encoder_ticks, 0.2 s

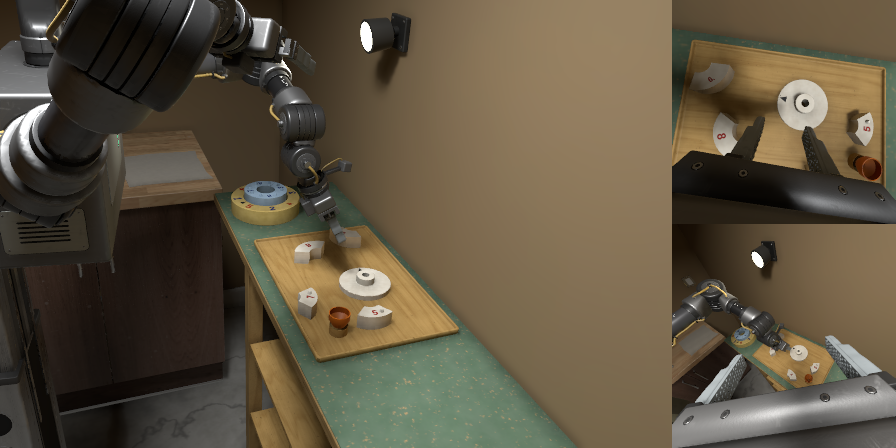R joints 146 48 -88 141 -50 4 -26, 396 -97 584, 57 66 -50, 78 -62 7, 110. L joints 94 21 -113 104 -66 -28 -8, 587 159 139, 45 2 -89, 3 -100 -1, 53. Torso joints 868. Base. Camera 254 -1030 797, 24 86 -46, 97 -23 6
3712,2589,1042,3652,1484,2095,1750,110,3121,2285,766,3226,1301,1734,1962,53,868,0,0,2048

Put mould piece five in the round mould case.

3711,2589,1042,3652,1485,2095,1750,110,3109,2190,785,3139,1282,1757,1979,53,867,0,0,2048
